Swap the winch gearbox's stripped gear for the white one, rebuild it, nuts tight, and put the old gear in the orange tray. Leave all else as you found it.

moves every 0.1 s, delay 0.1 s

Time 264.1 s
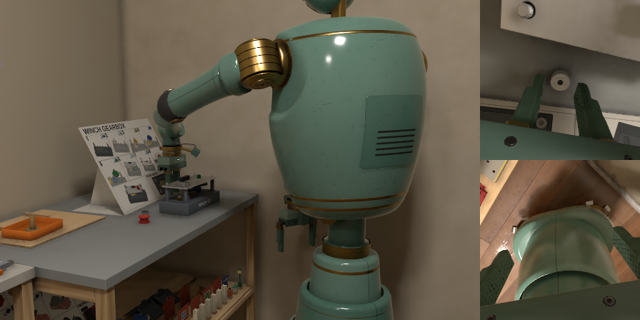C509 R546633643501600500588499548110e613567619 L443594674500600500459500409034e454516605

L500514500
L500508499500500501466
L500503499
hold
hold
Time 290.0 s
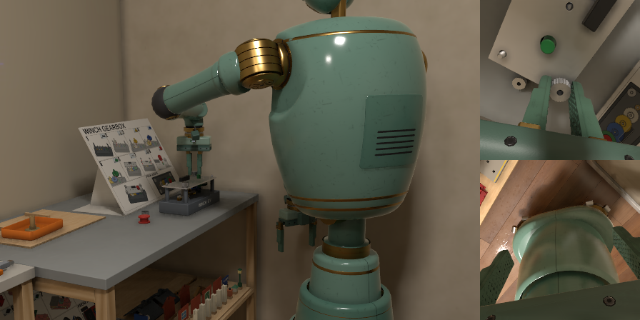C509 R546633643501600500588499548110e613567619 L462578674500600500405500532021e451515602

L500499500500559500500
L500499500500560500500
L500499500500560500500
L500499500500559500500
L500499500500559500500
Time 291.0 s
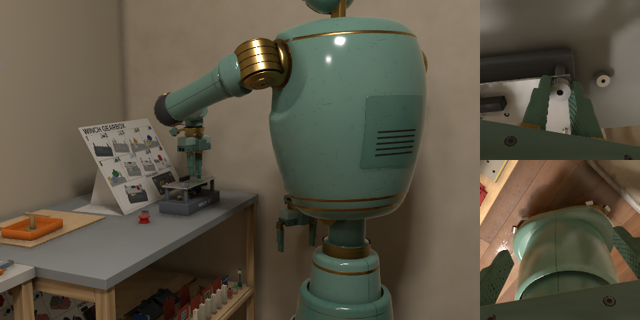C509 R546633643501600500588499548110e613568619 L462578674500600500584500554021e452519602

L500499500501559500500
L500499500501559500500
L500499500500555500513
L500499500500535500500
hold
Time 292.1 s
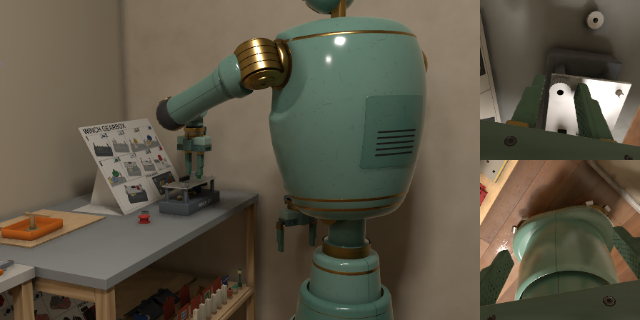C509 R546633643501600500588499548110e613568619 L462578674500600500587500450034e453522601

L501499500500475500500
L501499500500450500500
L500500500500441500500
L500500499500441500500
L500499500500440500500
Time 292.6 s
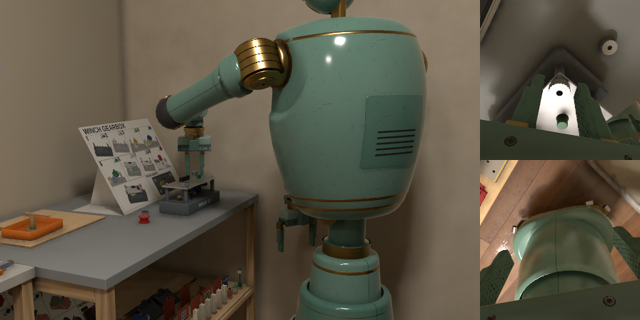C509 R546633643501600500588499548110e613568619 L462578674500600500596500528034e453520602

L500499500500440500500
L500499500500441500500
L500499499500441500500
L500499499500440500500
L500499500500440500500
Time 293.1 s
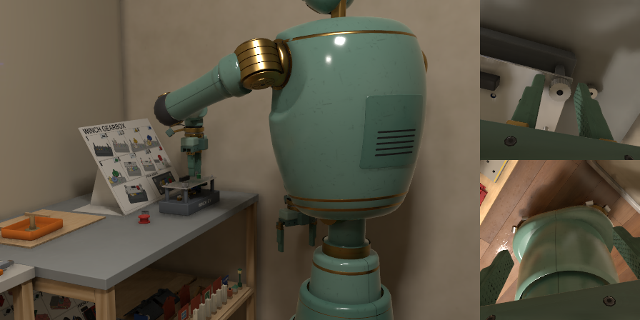C509 R546633643501600500588499548110e613568619 L462578674500600500515500599034e452518602

L500500500500441500500e498492502
L500500500500441500500
L500499500500440500500
L501500499500440500500
L501499499500441499500
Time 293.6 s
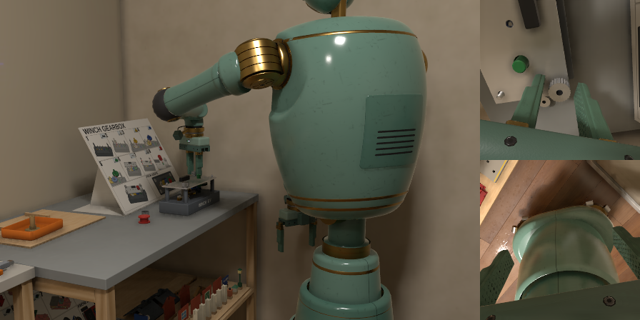C509 R546633643501600500588499548110e613567619 L462578674499600500424499565034e451515602

L501499500500441499500
L500499500500441500500
L500500499500445500466
L500499500500465500500
hold
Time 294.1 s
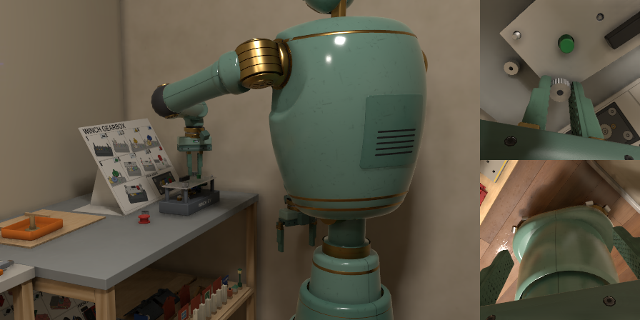C509 R546633643501600500588499548110e613567619 L462578674499600500407499464021e450512603

L500500500500498500500
L500500500500504500500
L500500500500525500500
L500499500500548500500
L500499500500558500500
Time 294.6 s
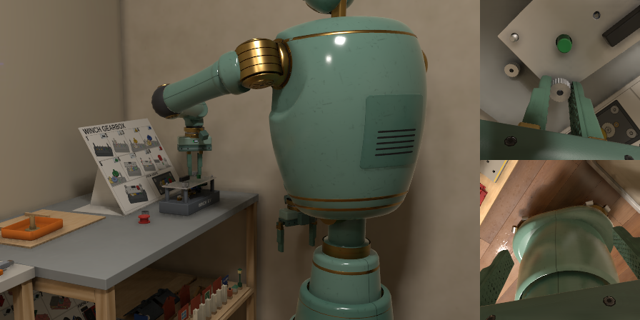C509 R546633643501600500588499548110e613567619 L462578674500600500400500499021e450514602

L500499500500559500500
L500499500500559500500
L500499500500560500500
L500499500500560500500
L500499500500560501500
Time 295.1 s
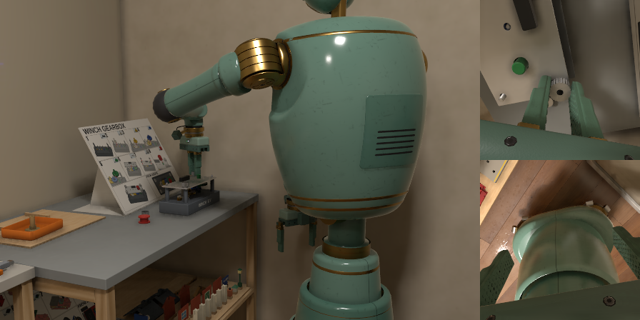C509 R546633643501600500588499548110e613567619 L462578674500600500445500584022e451516602

L500500500500560501500
L500500500500560500500
L500500500500560500500
L501500500500560500500
L501500500500560500500
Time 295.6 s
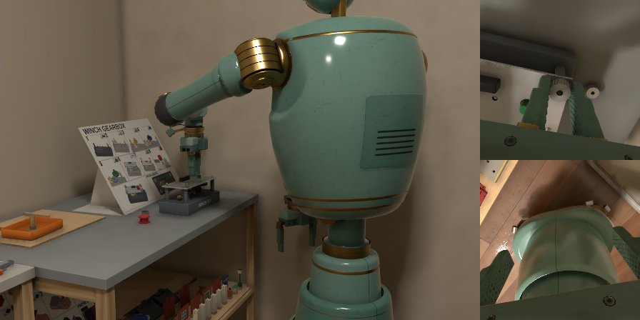C509 R546633643501600500588499548110e613567619 L462578674500600500552500586022e452519602

L501500500501560500500
L500500500501560500500
L500499499500560500500
L500499499500560500500
L500500500500557500513
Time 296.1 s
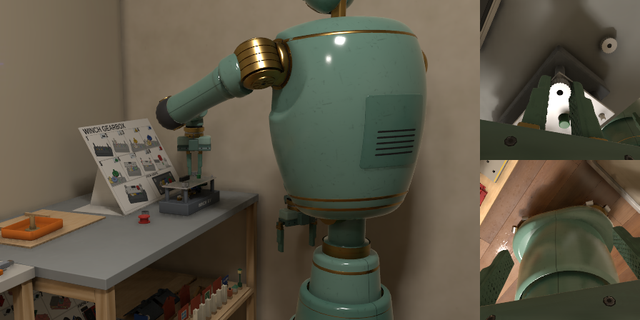C509 R546633643501600500588499548110e613567619 L462578674500600500600500491022e453521601

L500500500500536500500
hold
hold
hold
hold
L499485498500496500500e493490499
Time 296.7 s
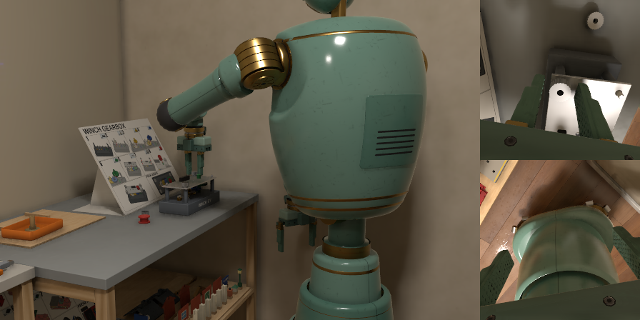C509 R546633643501600500588499548110e613567619 L462578674500600500587500450035e454522601

L496472493500488500500
L488474480500471500500
L479484466500455500500
L473492458500447500500
L472496457499445499500
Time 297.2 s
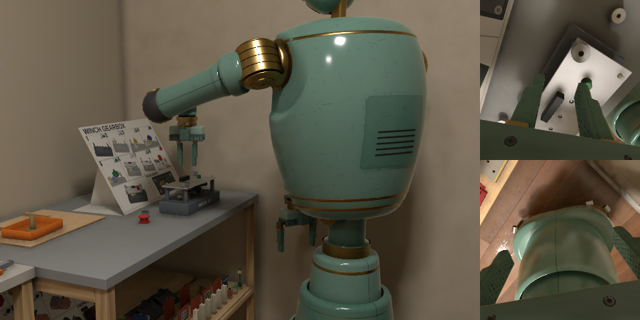C509 R546633643501600500588499548110e613568619 L453568661499600501600501509035e443515589

L472498457499445499500
L472498456499445499500
L472498455500445500500
L472497456500445500500
L472498456499445499500
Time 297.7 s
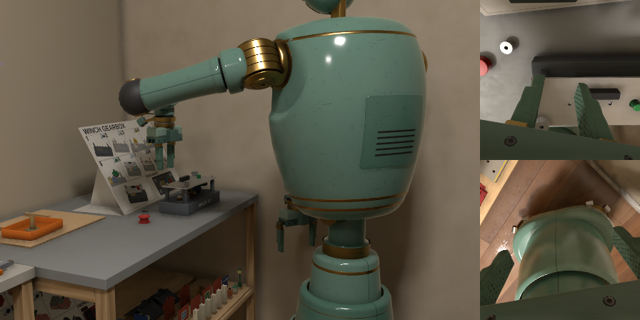C509 R546633643501600500588499548110e613568619 L438566638499600501544499590035e435508565

L473501458499445499500
L478515467500446500500
L485531478500446500500
L492543489499446500500
L498547496500447500500
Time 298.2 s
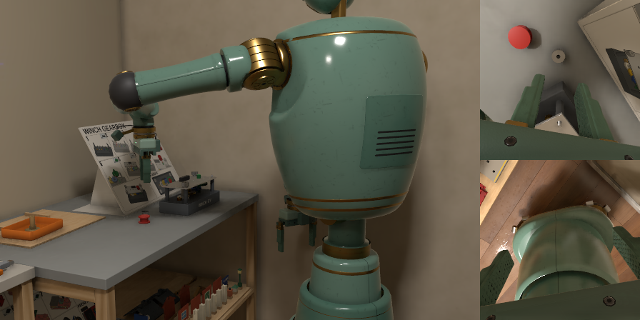C509 R546633643501600500588499548110e613568619 L428576623500600500454500589035e434505552

L501543499500453500500
L500535500500462500500
L500520500500478500500
hold
hold
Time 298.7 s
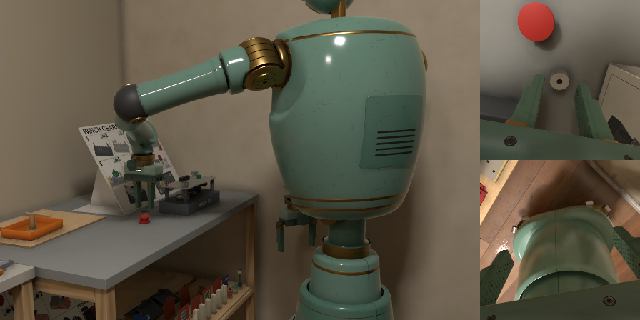C509 R546633643501600500588499548110e613568619 L428594623500600500409501541035e436513555

hold
L500508500
L500515500
L500514500
L501508499500500501465e500500502
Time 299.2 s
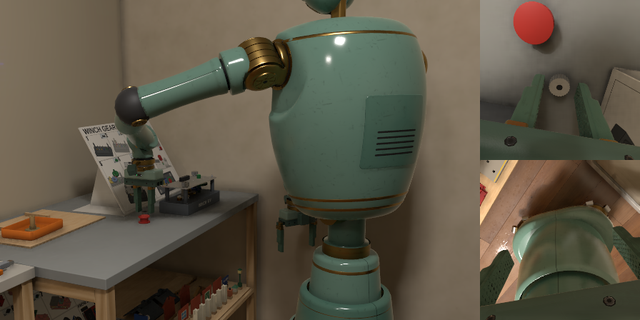C509 R546633643501600500588499548110e613568619 L428598623500600500409500542035e436514556

L501503499
hold
hold
L500498500
L500489500
L500479500501496500500
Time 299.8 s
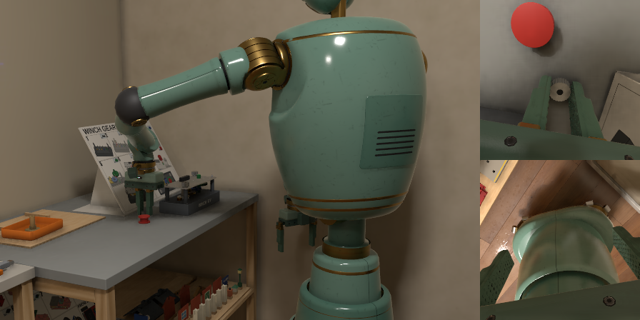C509 R546633643501600500588499548110e613568619 L428598622500600500409500542021e436514556

L501472500500477499500
L501468500500456499500
L500466500500447500500
L500466500500445500500
L501466500500444499500
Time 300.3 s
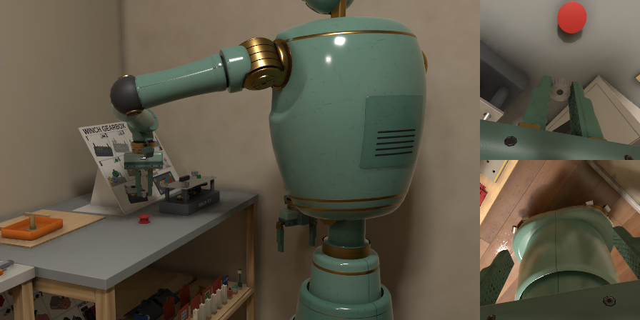C509 R546633643501600500588499548110e613568619 L428582622499600500402499478021e435508553

L503467501500444499500
L508472506500444499500
L516480511500445499500
L522490516500445500500
L525498519499445500500e499498521
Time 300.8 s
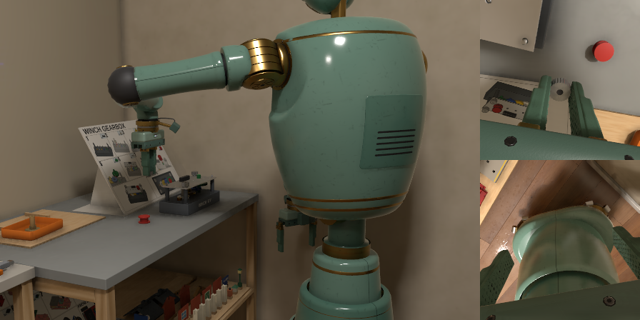C509 R546633643501600500588499548110e613568619 L433568626500600501470500405021e433502553

L526502519500447499500
L523502517501452500500
L514501510500471500500
L505499503500490500500
hold
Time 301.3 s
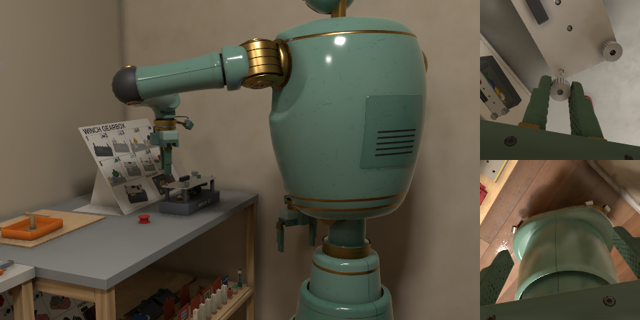C509 R546633643501600500588499548110e613567619 L443568634500600500544500410021e433502563

hold
L501509500500491500500
L501518500500484500500
L500517500500488500500
L500511499501495500500
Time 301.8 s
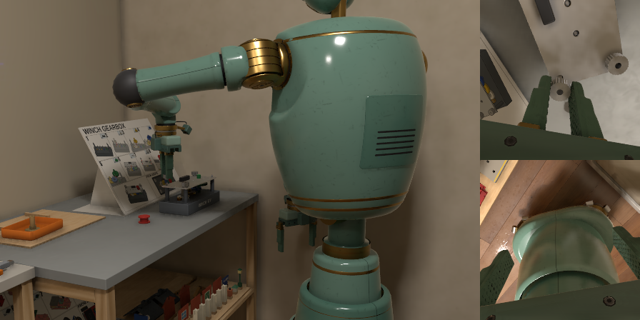C509 R546633643501600500588499548110e613568619 L443574634500600499558500419021e434504563

L501507500
L501505500500504500500
L500503500500525500500
L500501499500547500500
L500501499500558500500
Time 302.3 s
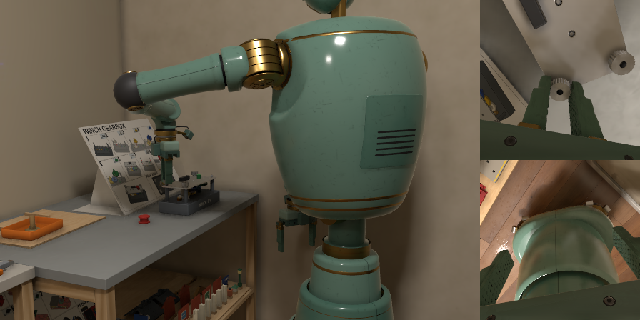C509 R546633643501600500588499548110e613567619 L443576634500600500527500404021e434506563

L500501500500560500500
L500501500500560500500
L500501500500560500500
L500501500500560500500
L500501500500560500500
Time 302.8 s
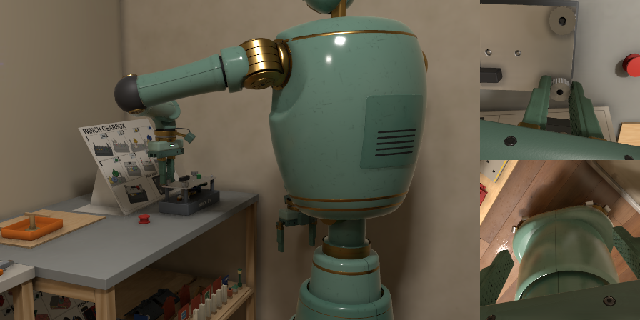C509 R546633643501600500588499548110e613567619 L443577634500600500433500426021e434507563

L500501500500560500500
L500501500500560500500
L500501500500560500500
L500501500501560500500
L500501500501560500500
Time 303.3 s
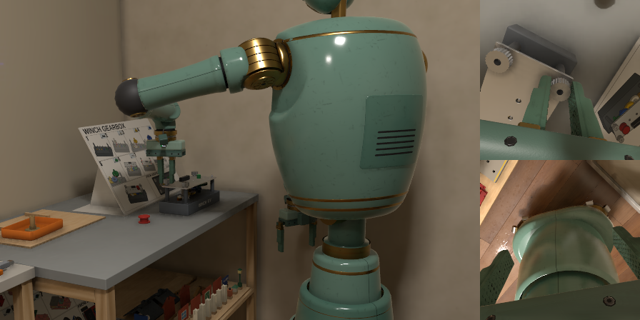C509 R546633643501600500588499548110e613567619 L443577634500600500408500539021e435510562

L500501500500560500500
L500501500500560501500e500500501
L500501500500560501500
L500501500500560500500
L500501500500559500500
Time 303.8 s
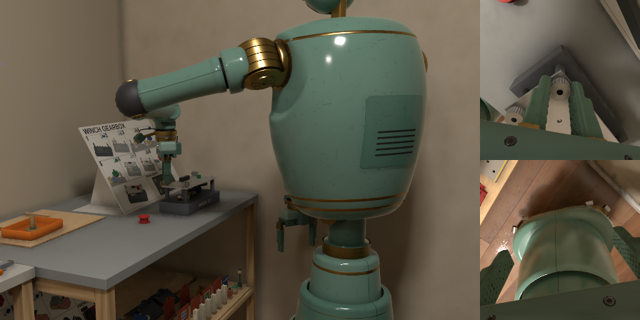C509 R546633643501600500588499548110e613568619 L443577634500600500495500600021e435511562

L500501500500559500500
L500501500500560500500
L500501500500560500500
L500501500500560500500
L500501500500560500500
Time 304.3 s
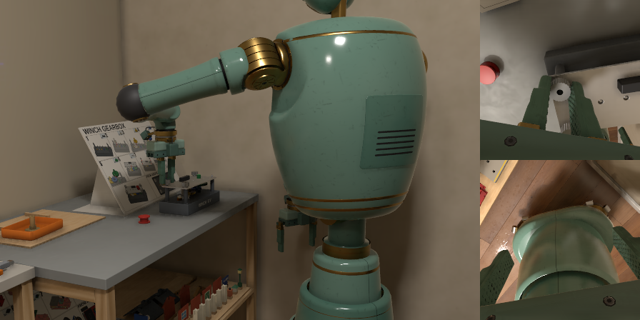C509 R546633643501600500588499548110e613568619 L443577634500600500587500548021e436513562

L500501500500560500500
L500501500500560500500
L500501500500556500513
L500501500500535500500
hold
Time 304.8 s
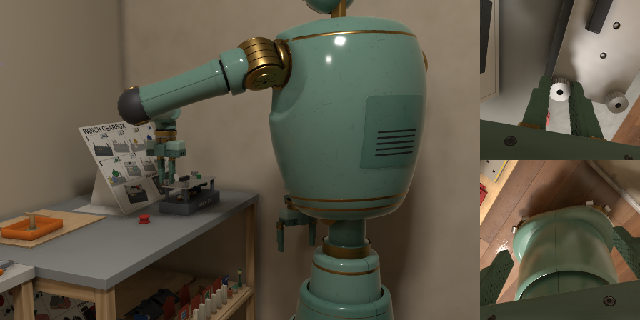C509 R546633643501600500588499548110e613568619 L444577634500600500591500458033e436514562

hold
hold
hold
L500499499501475500500
L500499499501451500500
L500500499500442500500
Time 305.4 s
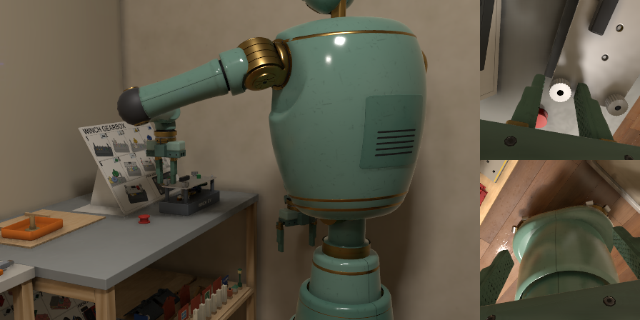C509 R546633643501600500588499548110e613568619 L443577634500600501599500488034e436514561

L501500500500441500500
L501499500500440500500
L500499500500440500500
L500499500500441500500
L500500500500441500500
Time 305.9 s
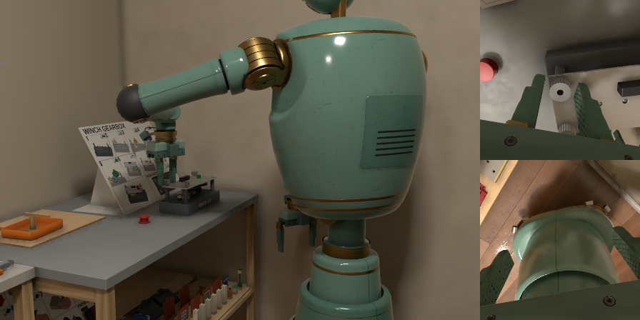C509 R546633643501600500588499548110e613568619 L443577634500600500554500584034e436512562

L500500500500440500500
L500500499500440500500
L501499499500441499500e498493501
L501499500500441499500
L500500500500441500500
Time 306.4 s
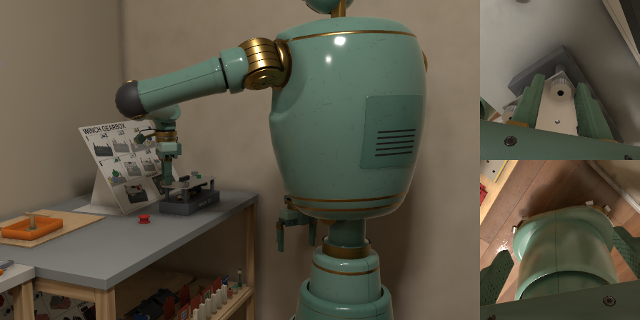C509 R546633643501600500588499548110e613568619 L443577634500600500457500590034e435511562

L500500500500441500500
L500499500500441500500
L501499500500440500500
L501500500500440500500
L500500499500441499500
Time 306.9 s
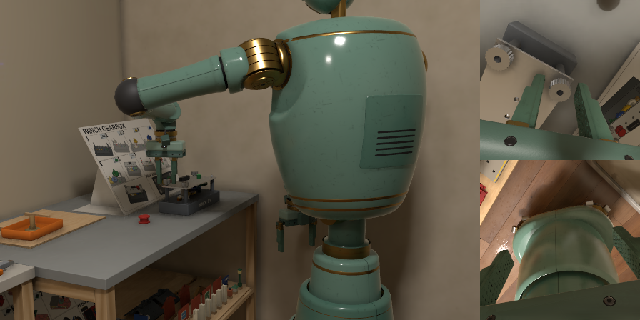C509 R546633643501600500588499548110e613568619 L444577634499600500401499489034e435509563

L500499500500441499500
L500499500500441500500
L501500500500441500500
L500500500500445500466
L500499500500465500500
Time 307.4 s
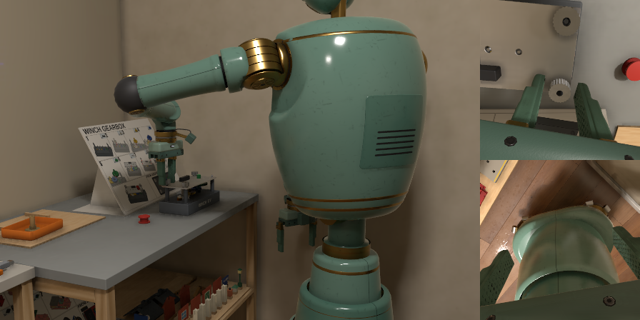C509 R546633643501600500588499548110e613568619 L443577634500600500464500407021e434507563

hold
L500499499500498500500
L500499499500504500500
L500499499500525500500
L500499499500547500500
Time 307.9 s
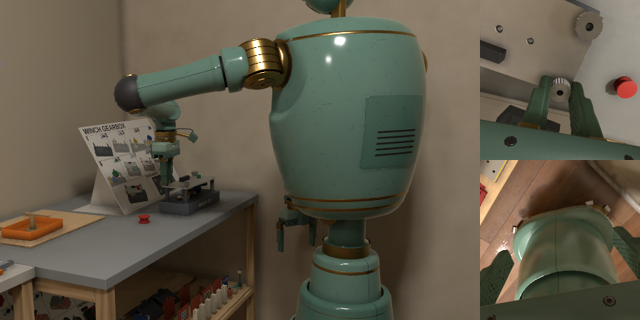C509 R546633643501600500588499548110e613568619 L443577634500600500468500405021e434507563

L500499499500558500500
L500499500500560500500
L500499499500560500500
L500499499500559500500e500500500
L500500499500559500500
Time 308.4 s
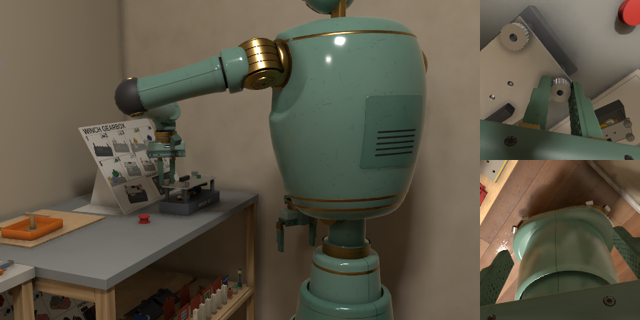C509 R546633643501600500588499548110e613568619 L443577634500600500401500484021e435509562

L500500499500559500500
L500500499500560500500
L500500499500560500500
L500500499500559500500
L500500499500559500500
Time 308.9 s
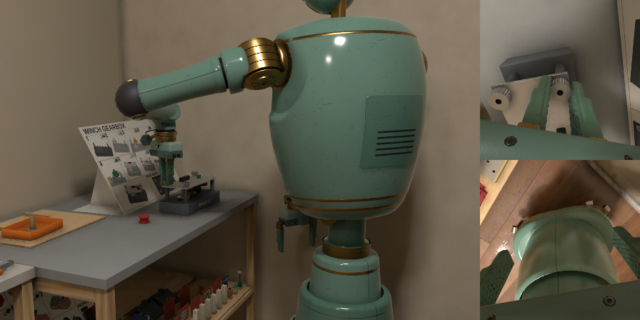C509 R546633643501600500588499548110e613568619 L443577634500600500443500582021e435510562

L500500499500559501500
L500500499500559501500
L500500499500560500500
L500500499500560500500
L500500500500559500500
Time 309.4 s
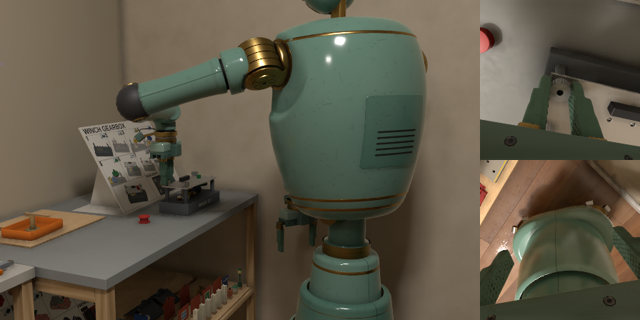C509 R546633643501600500588499548110e613568619 L443577634500600500558500581021e436513562

L500500500500559500500
L500500500500559500500
L500500499500559500500
L500500499500560501500
L500500500500556501513
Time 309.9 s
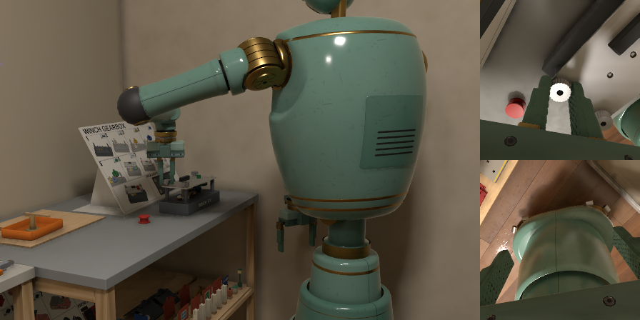C509 R546633643501600500588499548110e613568619 L443577634500600500600500494021e436514562

L500499500500534500500
L500499500500512500500
hold
hold
hold
L501500500500475500500
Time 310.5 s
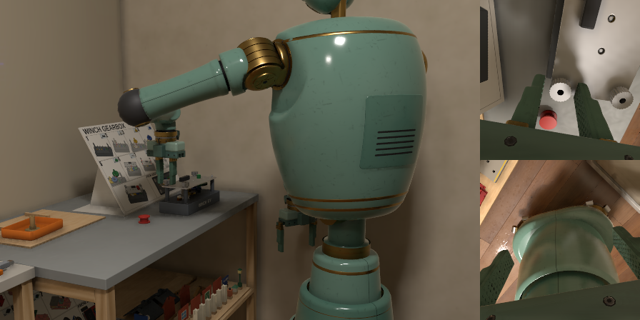C509 R546633643501600500588499548110e613568619 L443577634500600500589500454034e437515561

L501500500500450500500e498493501
L500500499500441500500
L500499499500441500500
L500499500500441500500
L500499500500440500500
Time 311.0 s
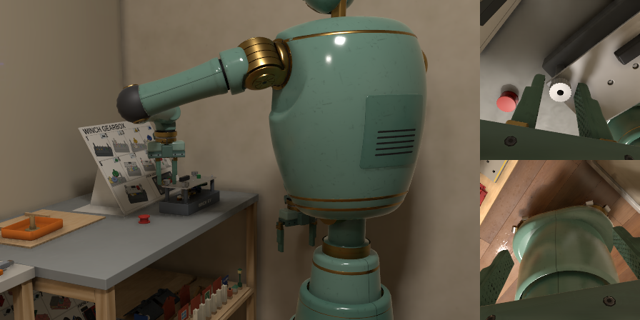C509 R546633643501600500588499548110e613567619 L443577634500600500590500543034e436513562

L500500500500440500500
L501500500500441500500
L500500500500441500500
L500499500500441500500
L500499499500441500500
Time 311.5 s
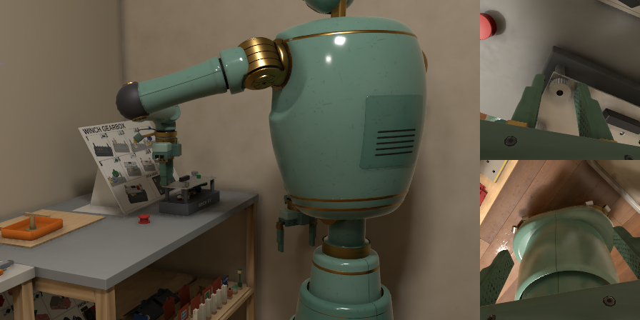C509 R546633643501600500588499548110e613567619 L443577634500600500512500599034e436511562

L501499499500440500500
L500500500500440500500
L500500500500441500500
L500500500500441500500
L501499500500441500500
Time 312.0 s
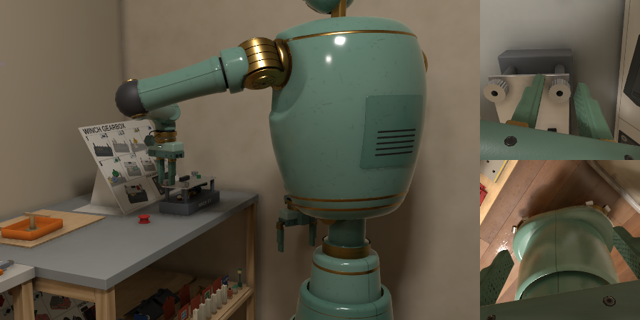C509 R546633643501600500588499548110e613567619 L443577634500600500416500554034e435510562

L501499500500441500500
L500499500500440500500
L500500499500440499500
L500500499500441499500
L500499500500441500500
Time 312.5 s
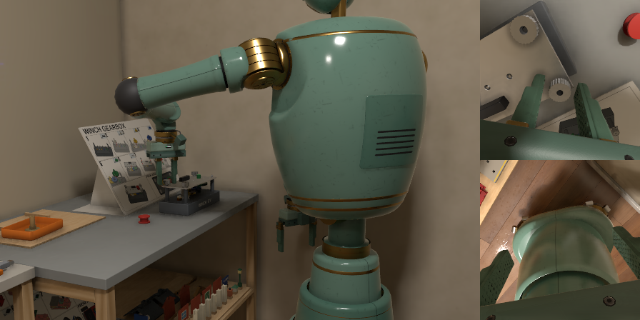C509 R546633643501600500588499548110e613567619 L443577634500600500421500438034e435508563

L501499500500445500466
L501500500500466500500
L500500500500488500500
hold
L500500500500504500500
